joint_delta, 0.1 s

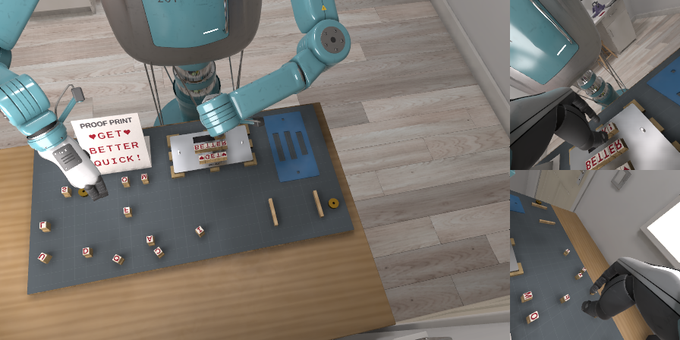R joints 43 47 -27 112 54 -79 12, 516 -249 161, 0 0 -100, 90 43 0, 10, tips 15 29 125, 15 64 125, 7 43 74. L joints 71 11 -80 82 98 -100 -104, 367 24 77, 4 -1 -100, 100 6 4, 11, tips 15 -28 125, 15 -65 126, 6 -43 72. Torso joints 294. Base. Camera 868 -30 876, -41 14 -90, 22 97 5

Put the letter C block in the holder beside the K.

R540424450400454531465501t500500500i500500500m500500500 L506551532544524517580499t500500500i500500500m500500502
